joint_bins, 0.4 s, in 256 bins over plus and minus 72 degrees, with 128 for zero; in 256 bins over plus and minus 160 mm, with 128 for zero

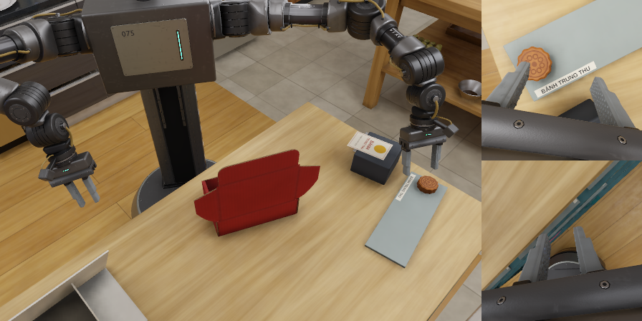R joints 112 41 -115 124 -57 -10 -11, 515 -212 111, 33 21 -92, 5 -98 -21, 30. L joints 111 70 -124 64 -57 12 -86, 557 694 94, 39 3 -92, 9 -100 0, 76. Torso joints 657. Base. Camera 1230 106 938, -68 9 -73, 16 99 -3

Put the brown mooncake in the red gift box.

128 128 128 128 128 128 128 69 122 123 126 111 131 139 121 176 128 128 128 128
